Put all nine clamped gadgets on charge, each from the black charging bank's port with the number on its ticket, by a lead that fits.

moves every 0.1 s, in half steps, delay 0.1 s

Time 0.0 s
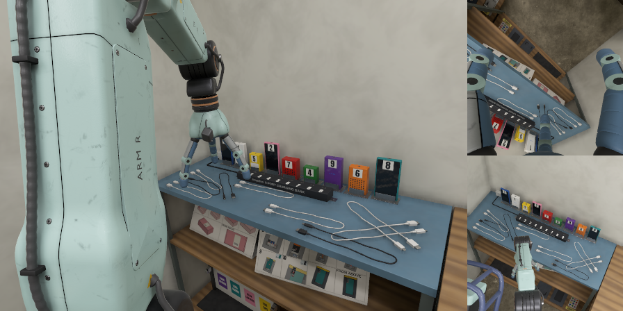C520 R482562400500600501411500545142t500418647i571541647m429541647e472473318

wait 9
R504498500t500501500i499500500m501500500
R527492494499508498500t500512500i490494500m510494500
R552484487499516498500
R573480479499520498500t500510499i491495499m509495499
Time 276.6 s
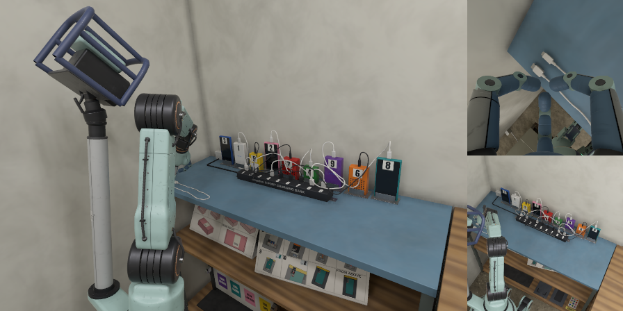C520 R422615525461583539566555449015t500485633i513507632m487507633e450530421

R482524495490506510500
hold
hold
hold
R496510504
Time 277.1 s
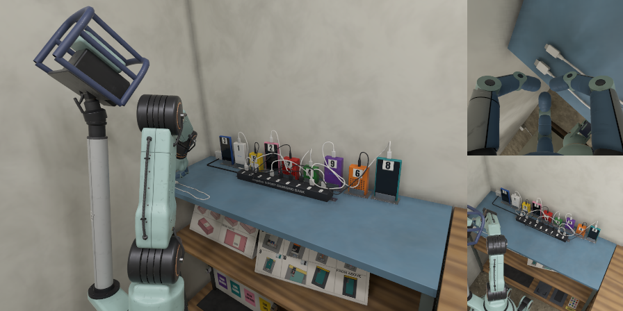C520 R420618524458583537562556445015t500485633i513507632m487507633e450530423

R490520510
R484526512
R483530514500498500500
R484530512
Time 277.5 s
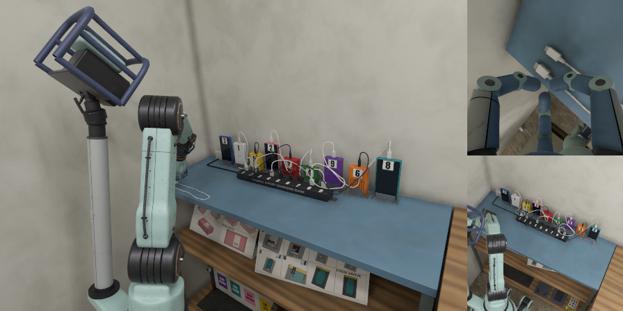C520 R417622527458583537562556445015t500485633i513507632m487507633e449532428

R488528511
R493520507
R497514503
R500512500
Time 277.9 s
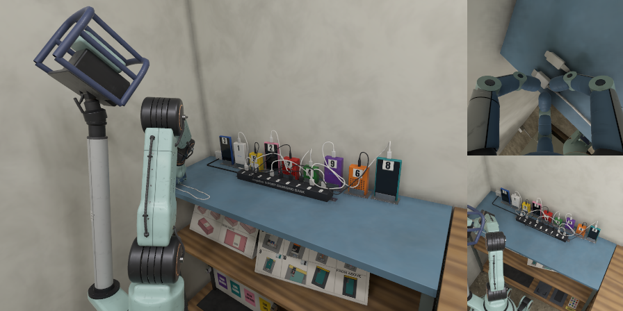C520 R415628529458583536563556446015t500485633i513507632m487507633e449533431

R500510500
hold
hold
Ri500502501
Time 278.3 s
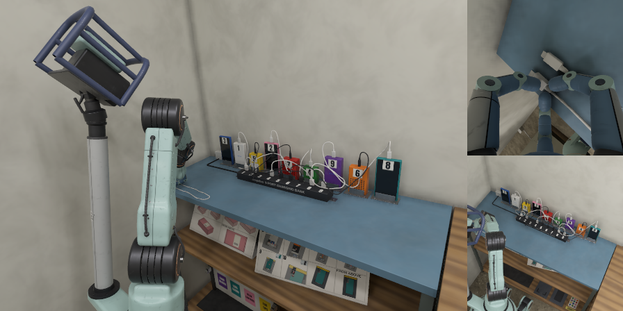C520 R415629529458583537563556446014t500485633i513506632m487507633e449533432

hold
R499504499t500506500i496500501m505498500
R497508500t500505500i496499501
R496510499t500505500i495499500m505498500
R496510499t500505500i495499500m505497500
Rt500500499i494499500m505498500
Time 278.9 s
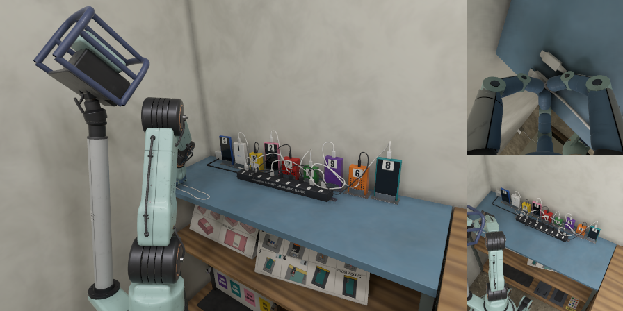C520 R415629528458583537563556446007t500489633i512504633m490505633e449533432

Rt500502499i496500498m503499498
Rt500504497i492499495m506497495
R496510501t500505498
hold
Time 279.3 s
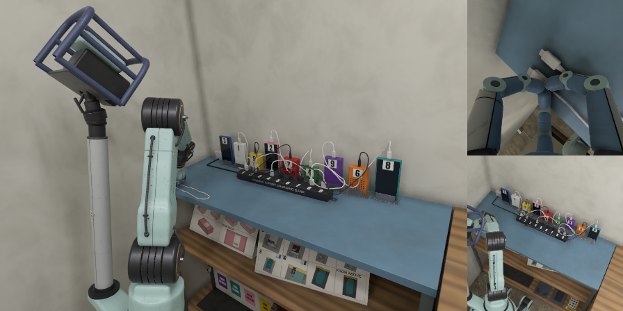C520 R415629528458583537563556446003t500491632i511503633m492504633e449533432

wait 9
R496508501
R496504501
R496498501
R497494500
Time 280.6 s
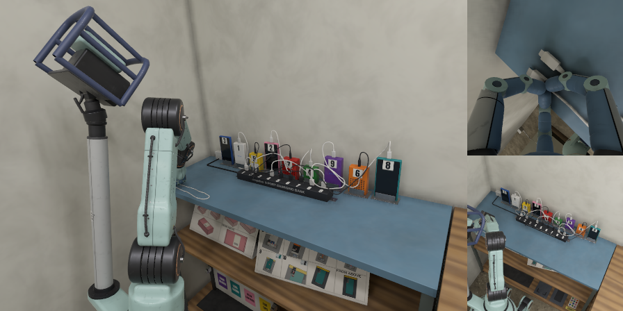C520 R415629528458583537563556446002t500493631i510503633m492504633e449533432

R497486500
R497476500
R500468500
R500468500
